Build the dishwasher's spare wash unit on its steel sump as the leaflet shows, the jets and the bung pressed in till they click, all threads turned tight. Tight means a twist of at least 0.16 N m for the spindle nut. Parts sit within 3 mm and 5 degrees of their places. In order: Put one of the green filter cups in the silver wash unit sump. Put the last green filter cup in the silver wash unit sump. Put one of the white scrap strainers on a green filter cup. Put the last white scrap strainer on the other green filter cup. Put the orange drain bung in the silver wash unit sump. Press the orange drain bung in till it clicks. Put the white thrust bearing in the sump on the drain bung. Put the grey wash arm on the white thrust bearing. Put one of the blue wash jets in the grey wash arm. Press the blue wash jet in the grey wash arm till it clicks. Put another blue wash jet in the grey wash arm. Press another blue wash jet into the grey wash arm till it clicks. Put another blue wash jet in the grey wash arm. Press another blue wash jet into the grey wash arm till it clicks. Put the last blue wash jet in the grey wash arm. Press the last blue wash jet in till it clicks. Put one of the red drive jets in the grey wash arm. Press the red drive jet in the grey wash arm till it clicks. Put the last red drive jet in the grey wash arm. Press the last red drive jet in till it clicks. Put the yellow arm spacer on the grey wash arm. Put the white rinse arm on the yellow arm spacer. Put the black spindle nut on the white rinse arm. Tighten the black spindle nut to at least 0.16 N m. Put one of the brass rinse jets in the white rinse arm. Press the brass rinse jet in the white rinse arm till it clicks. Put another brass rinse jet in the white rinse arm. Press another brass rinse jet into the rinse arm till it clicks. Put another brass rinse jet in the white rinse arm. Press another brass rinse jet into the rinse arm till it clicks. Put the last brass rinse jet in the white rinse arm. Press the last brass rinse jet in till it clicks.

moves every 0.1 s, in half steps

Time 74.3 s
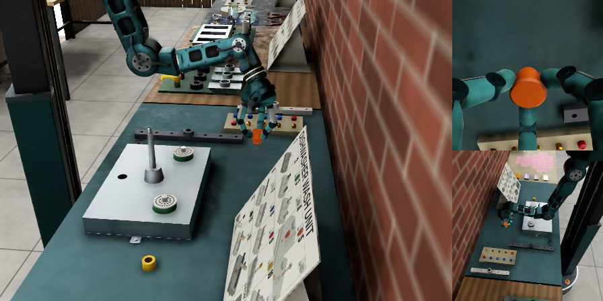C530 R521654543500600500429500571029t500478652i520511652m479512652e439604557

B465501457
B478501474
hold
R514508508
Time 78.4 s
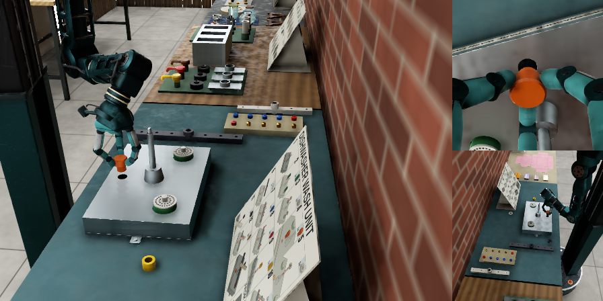C530 R430655507500600500578500562029t500478652i520511652m479512652e397608564

R497526500i473487484
R500520500i473487484
R501514498i473487484
R500514500i473487484
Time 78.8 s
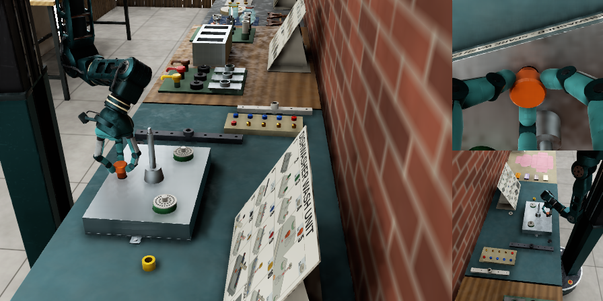C530 R429660507500600500578500562029t500478652i520511652m479512652e397608564

Ri473487484
Ri473487484
Ri473487484
Ri473487484
R500504500i473487484
R500510500i473487484
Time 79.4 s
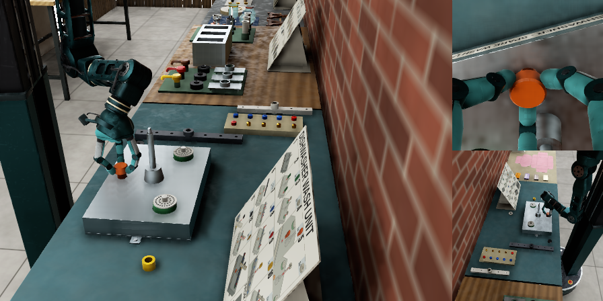C530 R429661507501600500578500562029t500478652i520511652m479512652e396608564

R500516500i473487484
R500518500i473487484
R500516500i473487484
R500512500i473487484
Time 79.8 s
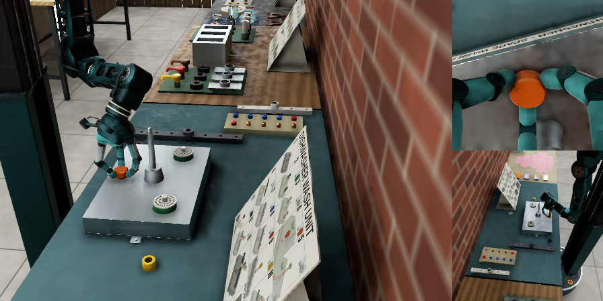C530 R430664507500600500578500562029t500478652i520511652m479512652e396608564

Ri473487484
Ri473487484
Ri473487484
Rt500516493i479490489m521488489
Rt500505498i492496497m508496497
Rt500499500i501500500m499500500
